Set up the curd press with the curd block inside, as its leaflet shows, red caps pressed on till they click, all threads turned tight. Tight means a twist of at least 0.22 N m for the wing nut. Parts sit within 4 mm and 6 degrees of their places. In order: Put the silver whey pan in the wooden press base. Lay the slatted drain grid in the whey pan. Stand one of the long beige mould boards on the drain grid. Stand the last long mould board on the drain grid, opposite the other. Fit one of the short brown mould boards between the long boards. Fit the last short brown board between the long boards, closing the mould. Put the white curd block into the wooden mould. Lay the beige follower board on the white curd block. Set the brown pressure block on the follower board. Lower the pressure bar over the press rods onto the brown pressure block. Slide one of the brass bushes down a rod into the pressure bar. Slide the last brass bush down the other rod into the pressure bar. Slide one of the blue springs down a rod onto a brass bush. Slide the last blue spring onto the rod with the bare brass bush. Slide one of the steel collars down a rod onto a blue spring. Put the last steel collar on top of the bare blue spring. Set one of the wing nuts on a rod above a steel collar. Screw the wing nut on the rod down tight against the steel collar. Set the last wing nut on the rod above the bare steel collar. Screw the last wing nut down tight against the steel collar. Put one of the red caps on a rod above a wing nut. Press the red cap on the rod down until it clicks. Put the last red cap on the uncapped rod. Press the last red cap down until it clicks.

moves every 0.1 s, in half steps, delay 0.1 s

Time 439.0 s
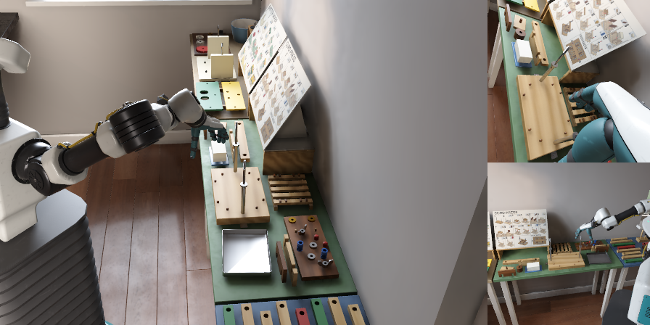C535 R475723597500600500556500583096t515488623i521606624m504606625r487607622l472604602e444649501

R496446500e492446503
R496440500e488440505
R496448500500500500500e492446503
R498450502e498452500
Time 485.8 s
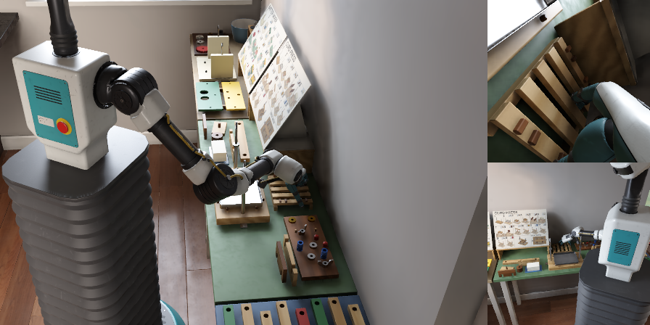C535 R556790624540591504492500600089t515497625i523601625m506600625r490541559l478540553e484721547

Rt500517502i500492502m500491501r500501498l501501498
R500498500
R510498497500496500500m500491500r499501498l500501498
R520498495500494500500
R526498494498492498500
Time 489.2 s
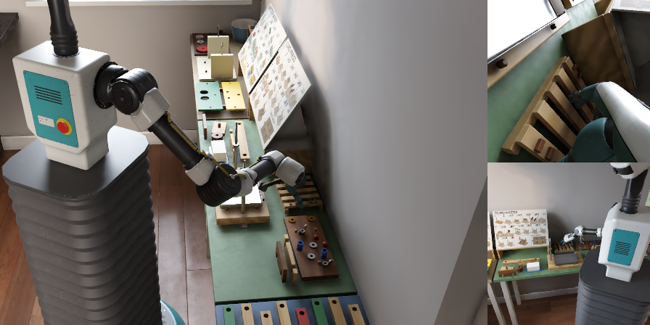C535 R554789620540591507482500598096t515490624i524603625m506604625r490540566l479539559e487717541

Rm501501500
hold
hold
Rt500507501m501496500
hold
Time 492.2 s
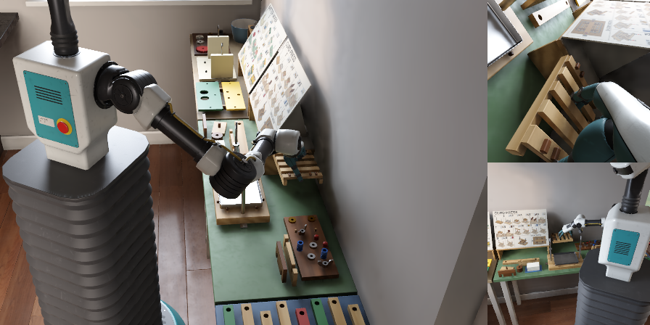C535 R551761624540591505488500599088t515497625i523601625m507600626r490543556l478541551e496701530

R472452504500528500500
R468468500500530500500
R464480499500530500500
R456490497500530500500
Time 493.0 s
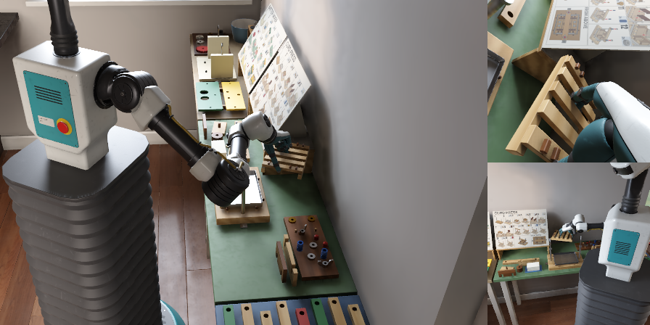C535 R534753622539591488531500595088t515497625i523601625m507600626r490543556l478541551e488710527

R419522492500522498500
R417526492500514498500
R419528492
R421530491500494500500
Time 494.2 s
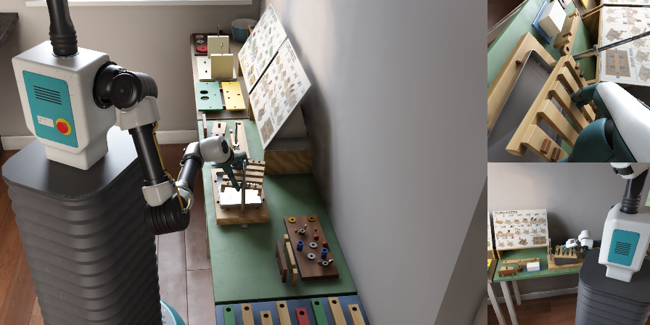C535 R503770617541591497509499600088t515497625i523601625m507600626r490543556l478541551e454728521

R490522501500472502500
R492518503500476502500
R494512502500484500500
R496506502500492500500
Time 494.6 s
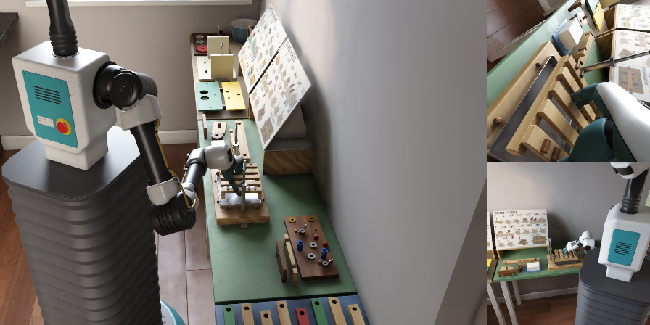C535 R501774617540591504491500600088t515497625i523601625m507600626r490543556l478541551e458724517

Rt501516502i500494502
hold
R498496504502500500500
hold
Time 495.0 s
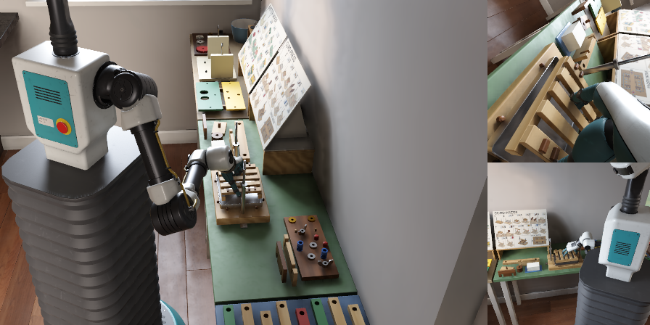C535 R501775617540591505489500599089t515497625i524602625m507599626r490543556l478541551e459724517

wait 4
R498498504
hold
hold
R498498502
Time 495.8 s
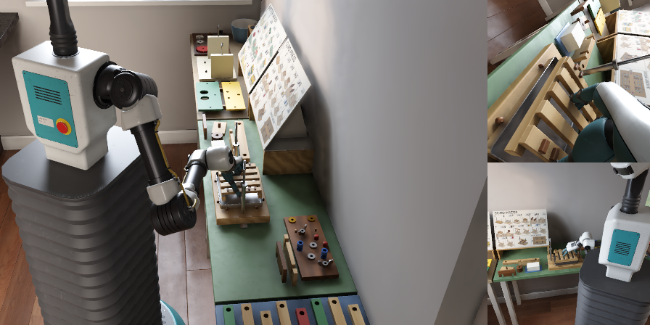C535 R501775618540591505489499599089t515496625i524602626m507599626r490543556l478541551e459724517

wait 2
R498498502
R498500502500500502500
R498502500
R500502500502500504500
R500504500
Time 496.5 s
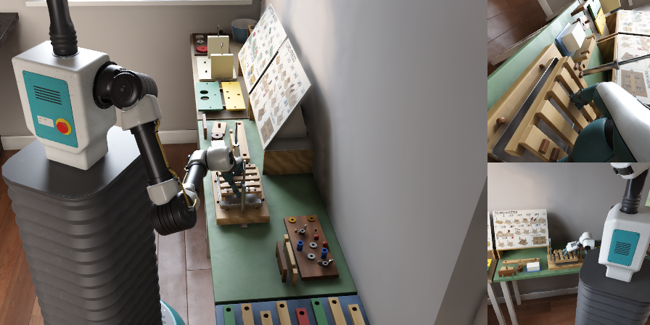C535 R501776618539592505489499599089t515496625i524602626m507599626r490543556l478541551e459724517

R500504500
R498506502
R498508502
R498508502
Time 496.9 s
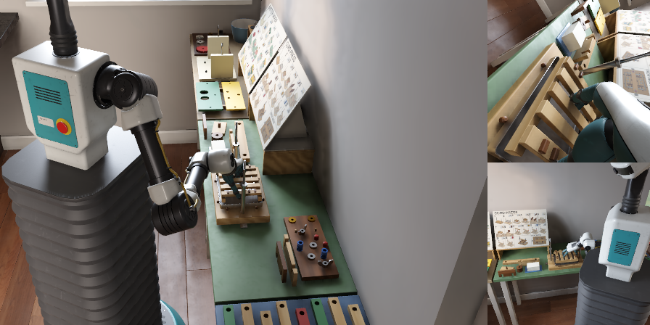C535 R501777617538592506489498599089t515496625i524602626m507599626r490543556l478541551e459724517

R498508502
R498508502
R498508502
R498504502
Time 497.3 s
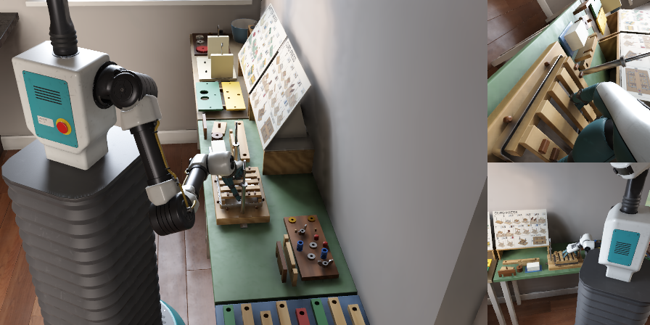C535 R501780617538592506489498599089t515496625i524602626m507599626r490543556l478541551e457725518

hold
hold
hold
R498504504502500500500
R500510502t501513501i500495501m499494500
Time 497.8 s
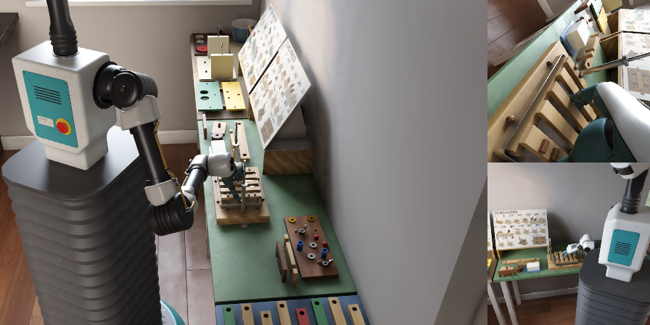C535 R501781617538592506489498599089t515496625i524602626m507599626r490543556l478541551e457725518

Rt500504501i500498501m500498500
R500504498t500499500i500501500m500501500
R500504498t501498500i500502499m500503500
hold
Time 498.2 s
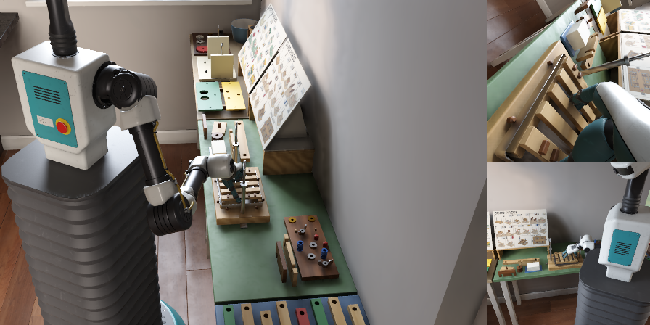C535 R501782617538592507489497599092t514494624i524602626m506600626r490543556l478541551e456726518

hold
Ri500501500
R498498500i500498501
R498482500i500498501
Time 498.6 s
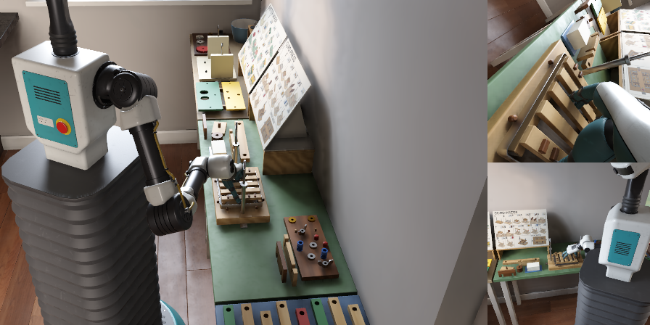C535 R501782617538592507489497599093t514495625i524604625m506602626r490543556l478541551e456725518

R500460502500500502500
R501436512500508504500
R502422524498520506500t500498500m500501500r500500503l500499503
R505414542498530506500t500497500i500501500r500500504
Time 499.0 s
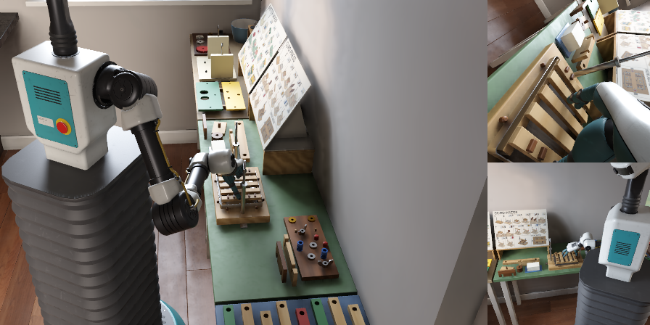C535 R501775617537593506491497600093t515494624i524602626m506602626r490543556l478541551e461722516

R508412556499536508500r500499504l501497504
R509416566501538508500r500498506l501499505
R509418572501538510500r500497504
R509422572501538510500r500498503
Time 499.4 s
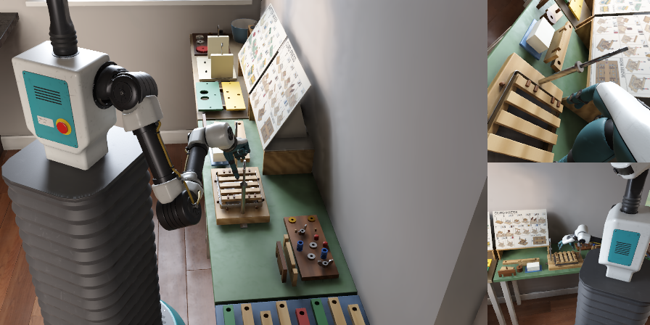C535 R502759626533595498514497599096t515491624i523601626m506603626r490542561l479539556e460730530

R511422571501538510500r500500502l500500502
R511424571501538508500r500500502
R511426571503538508500
R511428569503536508500
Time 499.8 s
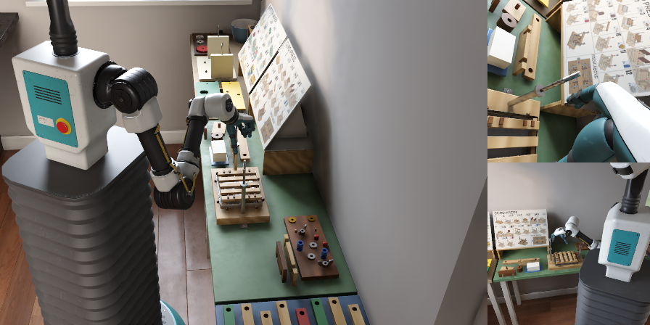C535 R505742642523597491542498591096t515491624i523601626m506603626r490540565l479539559e453738570

R508436562502532506500
R507448550502526504500
R502466532502518502500
R501480516
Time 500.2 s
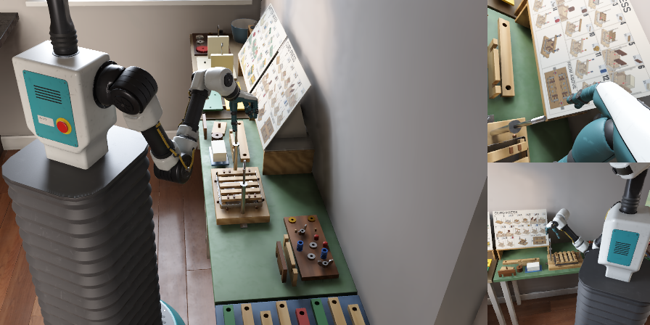C535 R507731653517598489560499580096t515491624i523601626m506603626r490540566l479539560e451734590

hold
R498496498500500500500
hold
hold
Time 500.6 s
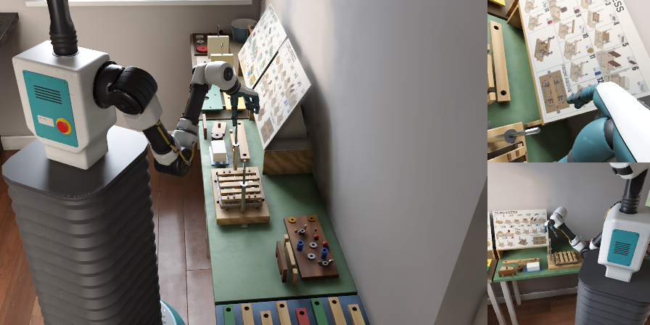C535 R507730655516598489562499578096t515491624i523601626m506603626r490540566l479539560e451733592

B501504500
B503517499
R494496502 B505532497
B506542497
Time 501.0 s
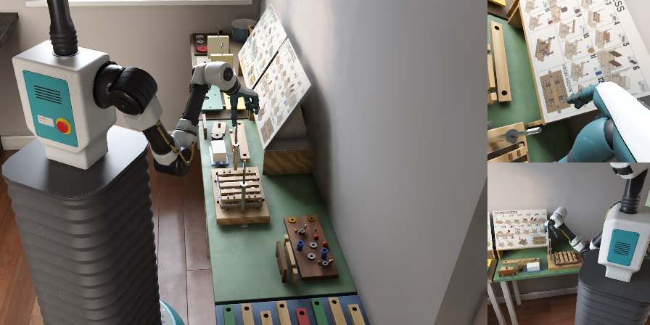C535 R506730655516598489562499578096t515491624i523601626m506603626r490540566l479539560e448733593

B506542497
B505533498
B503517499
hold
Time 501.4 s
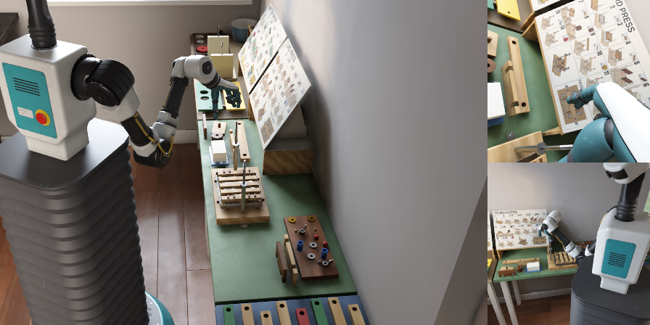C535 R489729665517598488563499578096t515491624i523601626m506603626r490540566l479539560e434733602

hold
hold
hold
hold
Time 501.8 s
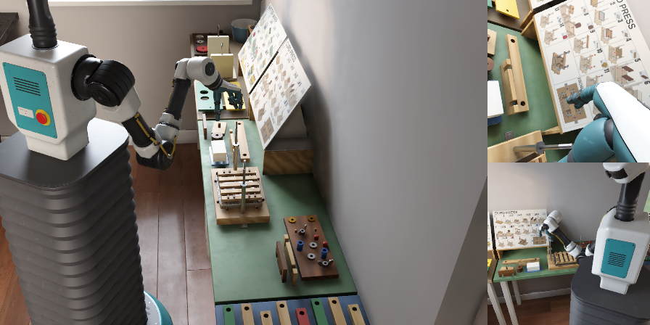C535 R492730663516598489563499578096t515491624i523601626m506603626r490540566l479539560e435733601

hold
hold
hold
hold
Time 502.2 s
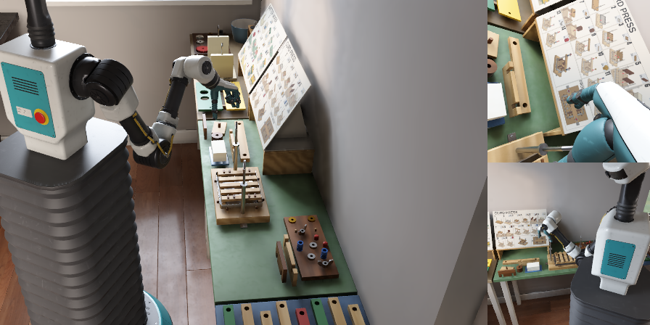C535 R490729665516598489563499578096t515491624i523601626m506603626r490540566l479539560e434733602

hold
R499510512502508502500t500505501i500499500m500496500
R500528526502516502500t500514501i500491500m500489500
R505548544504526504500t500513500
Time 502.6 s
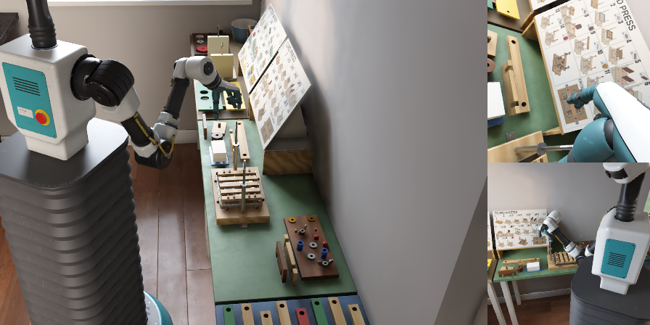C535 R491731665515598489565499576092t515493624i523599626m506601626r490540566l479539560e433733603

R508562554506532506500t500510500m500489500
R510572559506536506500t500509500i500494499m500489500
R512576561508538505500t500512500i500491500m500488500
R510574563508540505500i500490500m500488500
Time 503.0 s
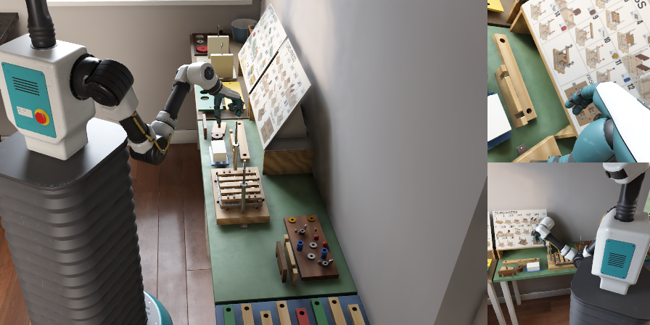C535 R492743675509599489579500562068t515506625i523591626m506588626r490540566l479539560e430732607

R510576561510540505500t500509499i500490499m500487499
R510574561510540503500t500509499i500490499m500487499
R510574561510540501500t500509500i500488500m500488500
R510570559510538501500t500509500i500488500m500495500
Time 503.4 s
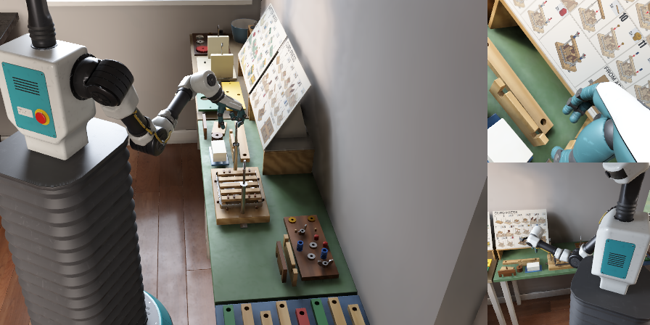C535 R495758687503600493592500538041t515519624i523578625m506572625r490540566l479539560e429728615

R508566554510534501500t500505500i500493500
R505550542508528501500t500503499i500499499m500496499
R502532528506520500500t500502500i500497500m500498500
R501512514t500502500i500498500
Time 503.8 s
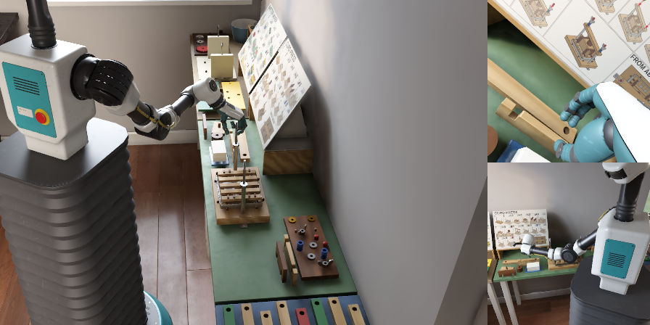C535 R497772698500600498599500516025t515527624i523568625m506566625r490540566l479539560e432719625

Rt501508499i500495500m500498499r500500498l500500498
R500496498502500500500t500501500i501500500m500499500r500500501l501500500
Rt500506499i500497500m500497499r500500499l500500499
Rt499499500i500499500m500500501r500500501l500500501
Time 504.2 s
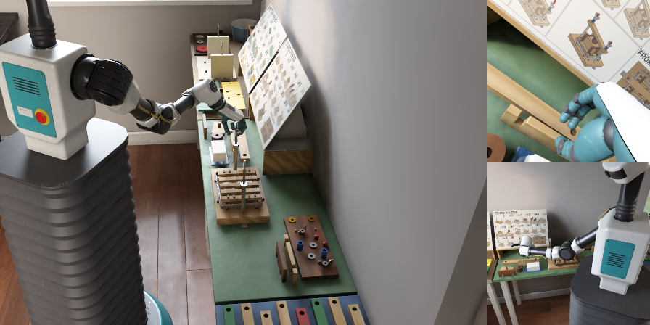C535 R497774700500600500599500511017t516532623i524564625m506563624r490540565l479539559e433717627

R496504500t499498501i500500501m500502501
R496518502i500501500r500500501
R496526504
R496528502t500499500
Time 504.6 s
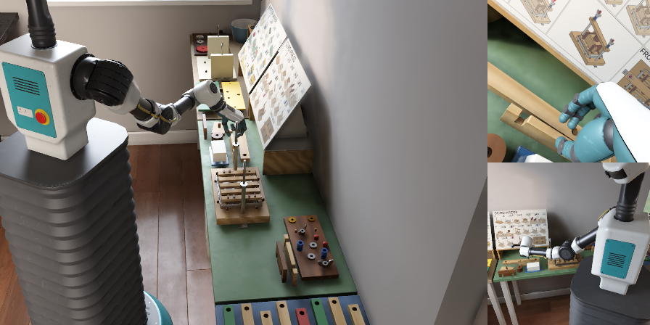C535 R497776700500600500599500511019t515530624i524564626m506564626r490540566l478539559e433717628

R498524500
R498522498
R498514498
hold
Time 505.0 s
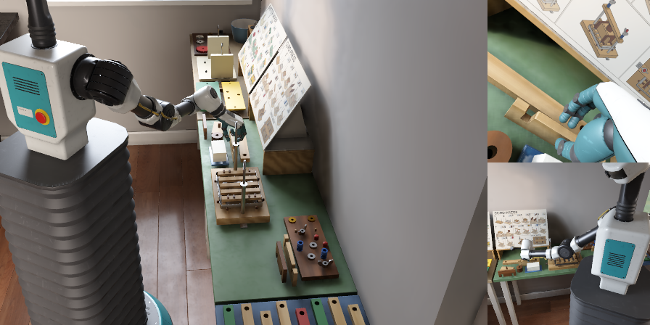C535 R497783701500600500599500511020t515529624i524564625m506564626r490540566l478539560e434714629

hold
hold
Rt500505500i500496500m500494500
hold
Rt500505500i500496500m500494499
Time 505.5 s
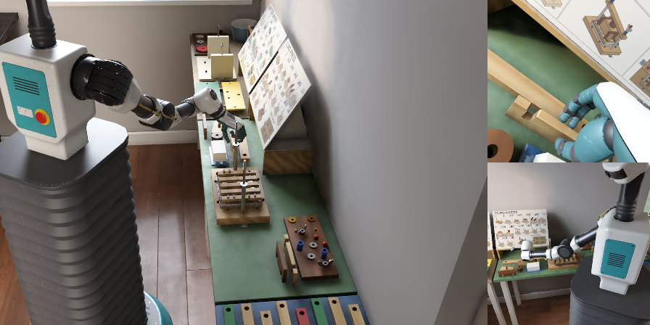C535 R497783701500600500599500511016t515531624i524563625m506562626r490540566l478539560e434714629

Rt500504500i500496500m500494499
Rt500502500i500496500m500499500
Rt500499500i500495500
Ri500497500
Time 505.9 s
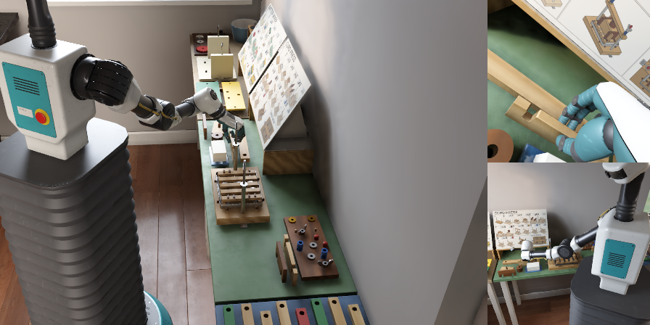C535 R497783701500600500599500511010t515533625i524558625m506558626r490540566l478539560e434714629

Rt501506498i499499499m500496498
Rt501512497i499498499m500494498r500500498l501500498
Rt501515495i499496498m500494497r500500497
Rt501513496l501501497
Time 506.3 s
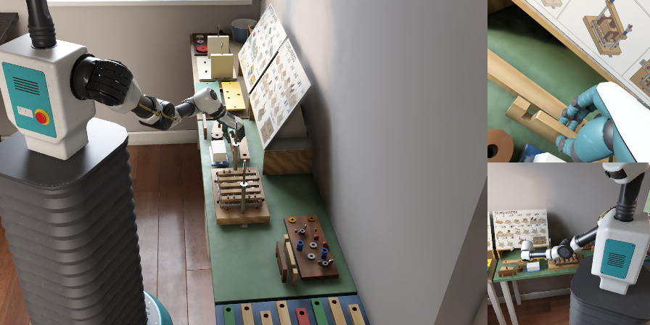C535 R497783701500600500599500511009t515534624i523558625m507557625r490540566l478539559e434714629

Rm499494497r500500497
Rt501511497i499494498m499493497r500500497l501500498
Rl500500498
Rr500500497l500500498
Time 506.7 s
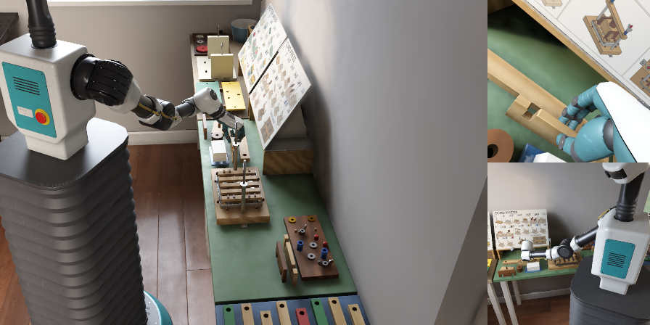C535 R497783701500600500599500511008t515535624i524558625m506558625r490540562l479540556e434714629

hold
Ri499495498r500501497l500501498
hold
R498494496
Rr499501498l500501498
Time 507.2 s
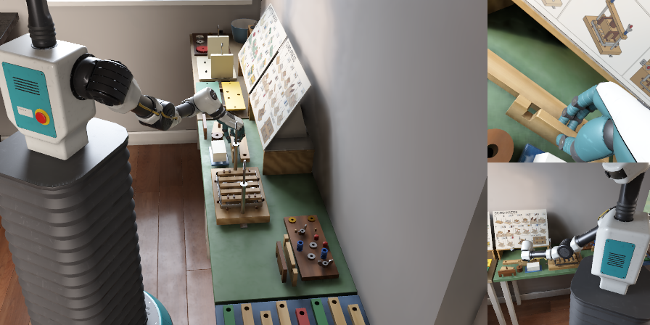C535 R497783701500600500599500511008t515535624i524558625m506557625r490541558l479541553e434715629

hold
hold
R502476496r500502499
R507452491
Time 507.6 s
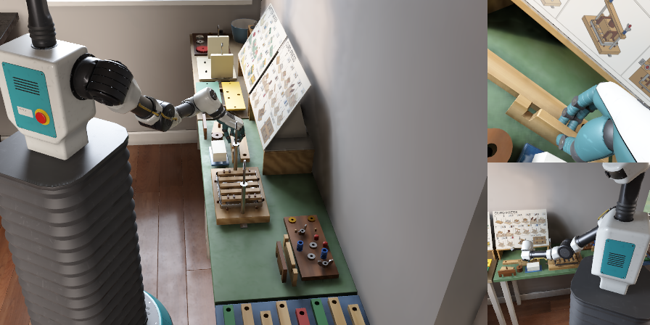C535 R497783700500600500599500511008t515535624i524558625m506557625r490542556l478542551e434715629

R524432476
R541424461
R554418444
R554418438
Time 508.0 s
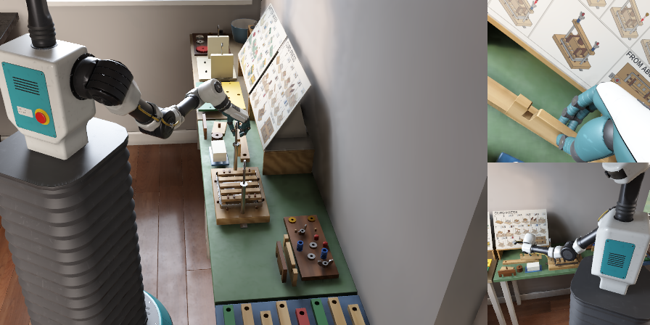C535 R503770695500600500599500511008t515535624i524558625m506557625r490543556l478542551e435719624

R551426426
R549430420498500498500
R542442411
R537450405
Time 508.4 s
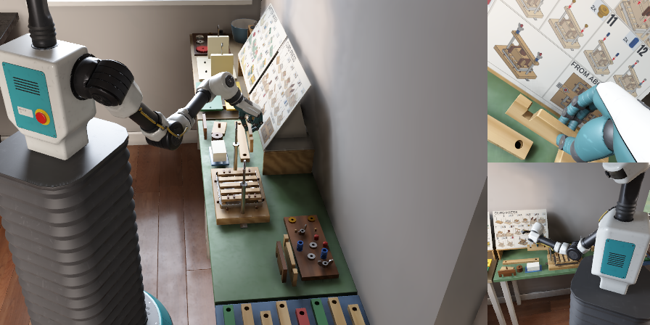C535 R514756681501600500599499511008t515535624i524558625m506557625r490543556l478542551e442724615

R529464396
R522476390
R510492387
R500504388
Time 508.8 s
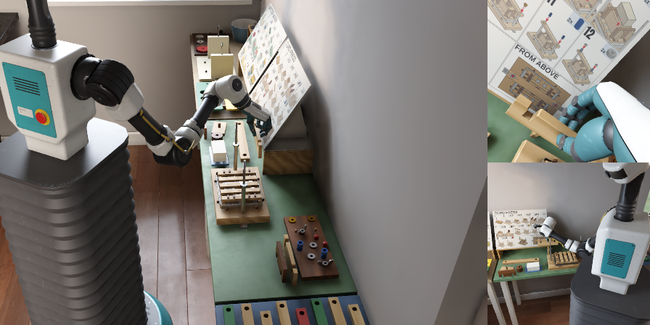C535 R520751660501600500599499512008t515535624i524558625m506557625r490543556l478542551e449729598

R488520391498502498500t500511496
R477532395
R467542408
R464544420
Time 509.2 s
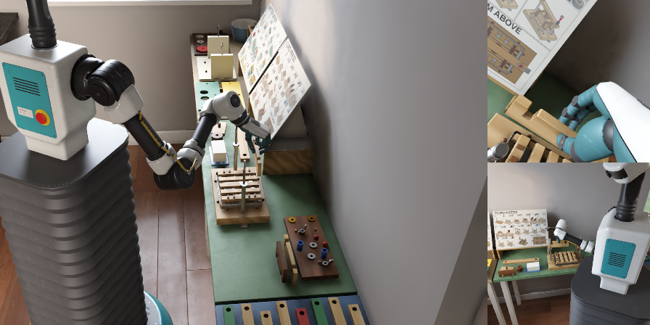C535 R518756638502600499599498511008t515535624i524558625m506557625r490543556l478542551e453732572

R468536444
R475526464
R487512485
hold
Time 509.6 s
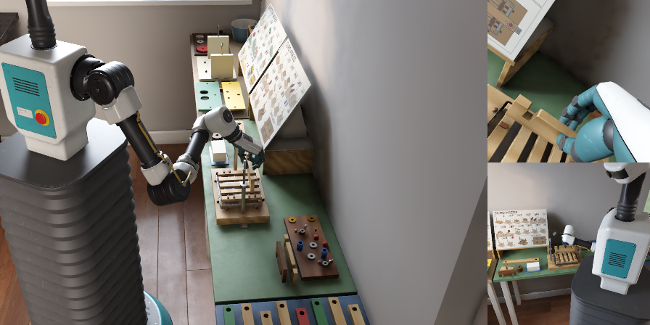C535 R512763627502600499599498511008t515535624i524558625m506557625r490543556l478542551e451731555

hold
R498498502
hold
R498502502498498500500
R500510504498494500500
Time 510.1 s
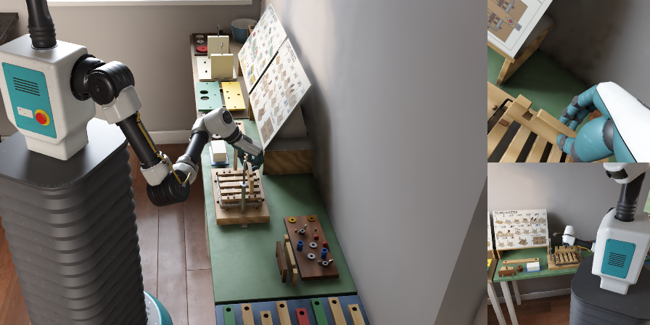C535 R512763627502600499599498511008t515535624i524558625m506557625r490543556l478542551e451731554

R500512506
R498508504
hold
hold
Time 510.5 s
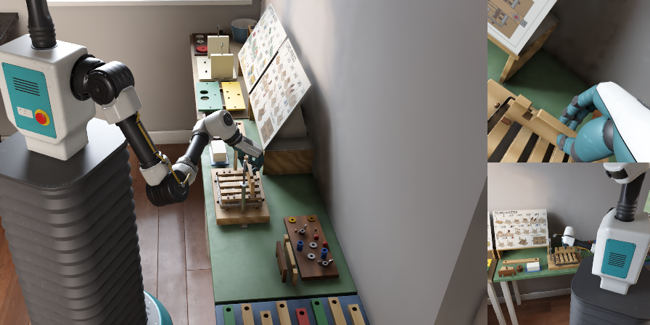C535 R512766628502600498599499513008t515535624i524558625m506557625r490543556l478542551e450732554

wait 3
R498496502
hold
hold
R500500502
R500502502500498500500
R498504502
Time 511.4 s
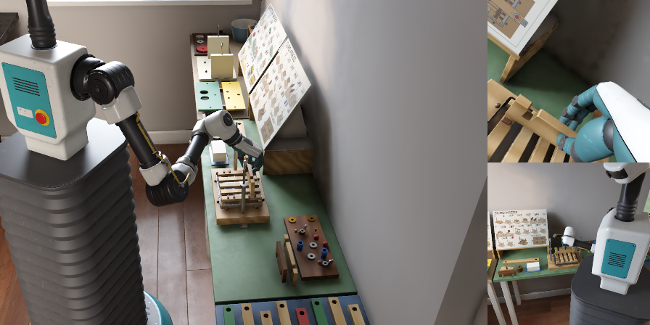C535 R512766628502600498599499513008t515535624i524558625m506557625r490543556l478542551e450732555

R498506500
R498508500
R498508500
hold
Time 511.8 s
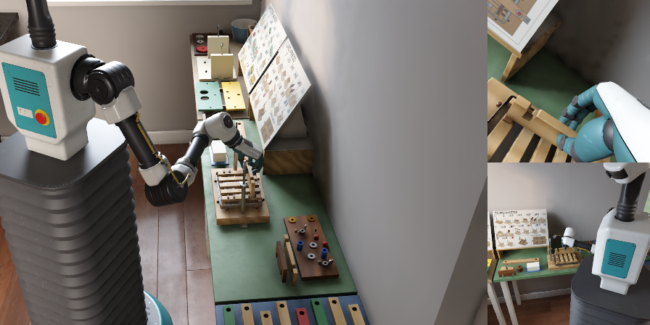C535 R512768628502600498599498514008t515535624i524558625m506557625r490543556l478542551e450732555

R498496500
hold
hold
R498498502
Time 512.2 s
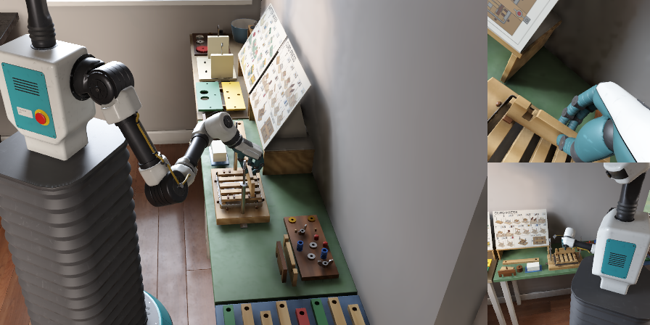C535 R512767628502600498599499514008t515535624i524557625m506557625r490543556l478542551e450732554

hold
hold
R498490500
R498484500
R498484500
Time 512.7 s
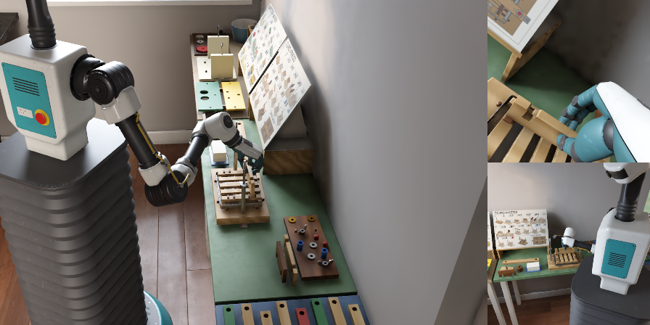C535 R512767628502600498599499514008t515535624i524557625m506557625r490543556l478542551e450732554

hold
R498496502
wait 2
R498498502
R498502502502500500500
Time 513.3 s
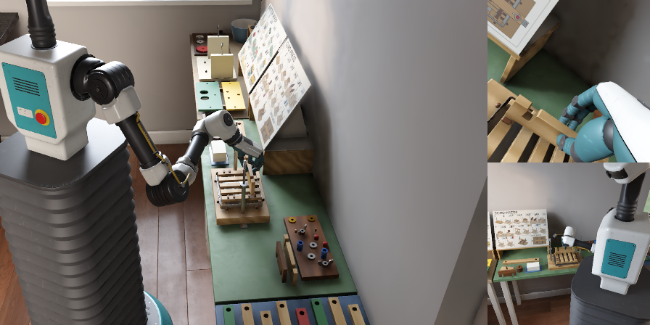C535 R512766628502600498599499514008t515535624i524557625m506557625r490543556l478542551e450732554

R498504502
R498508500
R498508500
R498508500
